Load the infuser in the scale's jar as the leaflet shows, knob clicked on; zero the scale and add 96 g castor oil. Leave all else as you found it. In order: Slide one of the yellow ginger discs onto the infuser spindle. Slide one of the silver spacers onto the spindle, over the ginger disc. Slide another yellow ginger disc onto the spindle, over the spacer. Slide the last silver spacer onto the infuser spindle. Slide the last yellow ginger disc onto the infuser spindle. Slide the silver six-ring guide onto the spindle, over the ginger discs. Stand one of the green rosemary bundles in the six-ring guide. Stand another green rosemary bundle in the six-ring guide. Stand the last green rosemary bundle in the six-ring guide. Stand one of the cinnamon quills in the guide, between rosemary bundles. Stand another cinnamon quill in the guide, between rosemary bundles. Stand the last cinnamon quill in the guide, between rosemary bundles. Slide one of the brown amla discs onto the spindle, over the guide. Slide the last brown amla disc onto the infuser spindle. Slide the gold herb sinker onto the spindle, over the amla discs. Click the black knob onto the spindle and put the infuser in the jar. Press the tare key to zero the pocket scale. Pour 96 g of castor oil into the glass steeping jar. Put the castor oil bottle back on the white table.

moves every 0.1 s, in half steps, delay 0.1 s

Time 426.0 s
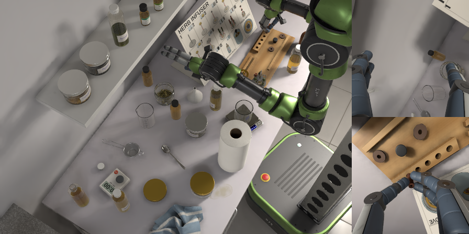C561 R590883572491600500413493450004t500490645i512509646m488512646e647807512 L490825483426536557550586511126t500575645i512426647m488426647e598812415

R497448446500478500500
R492456418500466500500
R490468401500460500500
R489478391500456500500
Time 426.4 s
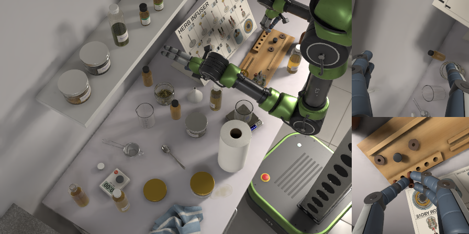C561 R589875563491600499420493440004t500490645i512509646m488512646e651809508 L490825483426536557550586511126t500575645i512426647m488426647e598812415

R489482389500456500500
R489484389499454502500
R489484389497454500500
R489484389497454500500
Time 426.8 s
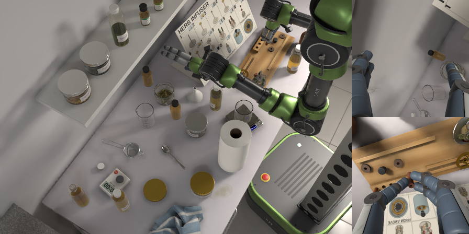C561 R586872545492600498438493422004t500490645i512509646m488512646e658811500 L490825483426536557550586511126t500575645i512426647m488426647e598812415

R488484390499456502500
R486484389499456502500
R489484389500456500500
R489484389498454499500
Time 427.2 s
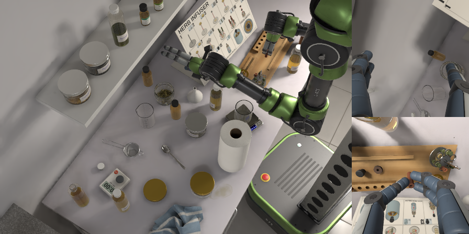C561 R584870527493600495460493409004t500490645i512508646m488512646e665812495 L490825483426536557550586511126t500575645i512426647m488426647e598812415

R488490393498456499500
R490514414497464500500
R494540439499476502500
R501542468
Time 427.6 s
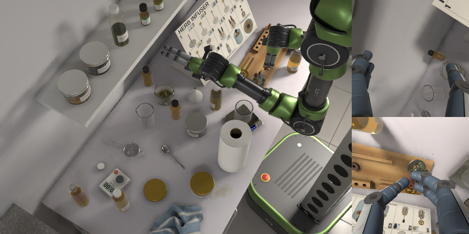C561 R582869510495600494482493402004t500490645i512508646m488512646e668812494 L490825483426536557550586511126t500575645i512426647m488426647e598812415

R501526486499494502500
hold
R501502498
hold
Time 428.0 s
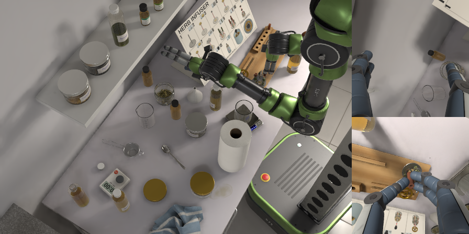C561 R582874508495600493486493401004t500490645i512508646m488512646e669812494 L490825483426536557550586511126t500575645i512426647m488426647e598812415

hold
R503506500499500502500
R503512502498500503500
R503520502
R502524501
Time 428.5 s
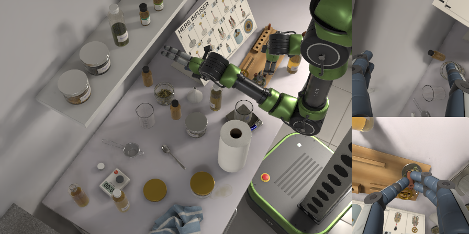C561 R582875508494600492486492401004t500490645i512508646m488512646e669812494 L490825483426536557550586511126t500575645i512426647m488426647e598812415

R503530500
R501534498
R503528500
hold
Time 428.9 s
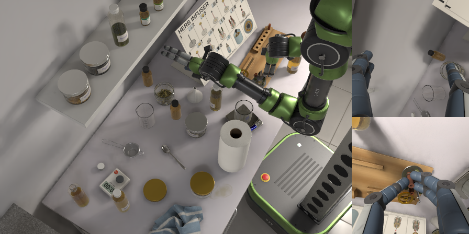C561 R582881508493599492486491401004t500490645i512508646m488512646e669812494 L490825483426536557550586511126t500575645i512426647m488426647e598812415

R503504500502500501500
hold
hold
hold
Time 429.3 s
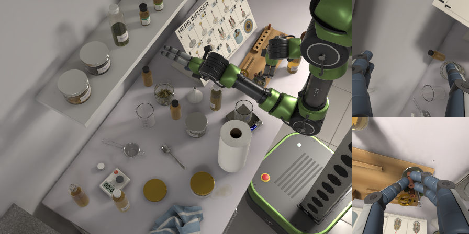C561 R582882508493599493486492401004t500490645i512508646m488512646e669812494 L490825483426536557550586511126t500575645i512426647m488426647e598812415

Rt500501500m500498500
Rt500501500m500499500
Rt500498500i500502500m500502500
Rt500497500i500503500m500503500
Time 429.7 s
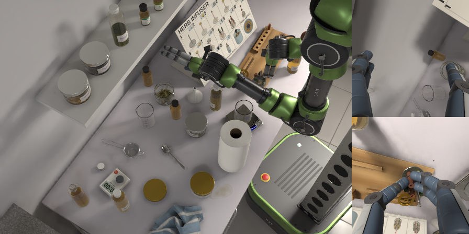C561 R582882508493599493486492401004t500489645i512509646m488512647e669812494 L490825483426536557550586511126t500575645i512426647m488426647e598812415

hold
Rt500498500i500503500m500501500
R502478501m500499500
R502438501t500499500i500502501m500499500
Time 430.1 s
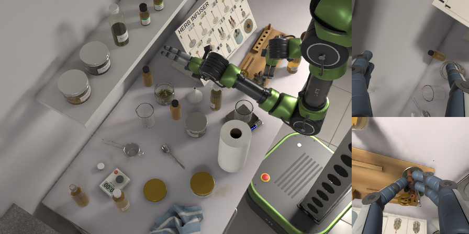C561 R582882508493599493486492401010t500486645i512512646m488514647e669812494 L490825483426536557550586511126t500575645i512426647m488426647e598812415

R502408511500504500500t500499500
R506396526498508499500
R510420554500514497500i500501500
R514460584498522496500
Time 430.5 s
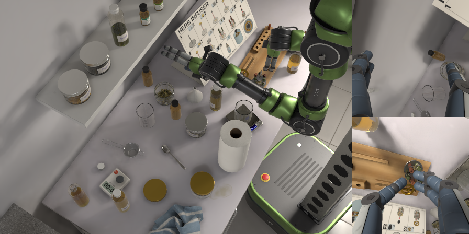C561 R582868510493599493483491402011t500485645i512513647m488514647e670812494 L490825483426536557550586511126t500575645i512426647m488426647e598812415

R516496608498526496500
R517516620498530496500
R517520623499530494500
R519522624499532494500
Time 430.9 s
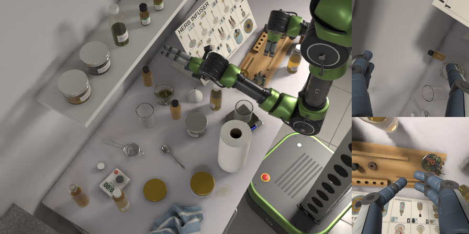C561 R584867527494599492469490405012t500485645i512514647m488514647e667812495 L489825483426536557550586511126t500575645i512426647m488426647e598812415

R519522624499532494500
R519522624501532496500
R519522624501532496500
R516522625501532496500
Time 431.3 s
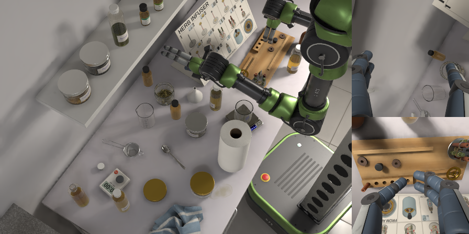C561 R587870548495600491452490413012t500485645i512514647m488514647e660811499 L490825483426536557550586511126t500575645i512426647m488426647e598812415

R518522626499532494500
R518520626499530494500
R517526613499528494500
R514538597501524496500
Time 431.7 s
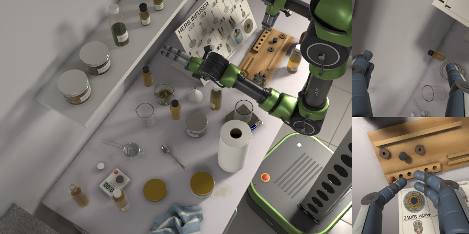C561 R590874569497600491437491423012t500485645i512514647m488514647e651809508 L490825483426536557550586511126t500575645i512426647m488426647e598812415

R512540565502518497500
R508526537
hold
hold
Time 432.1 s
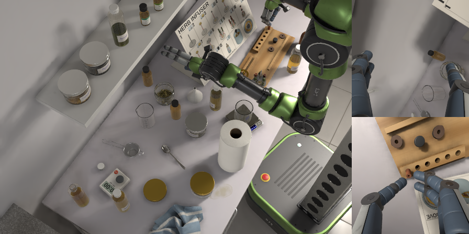C561 R591880580498600491430492429012t500485645i512514647m488514647e645805516 L490825484426536557550586511126t500575645i512426647m488426647e598812415

hold
hold
R501506498t500498500i500501500m500502500
R500512500
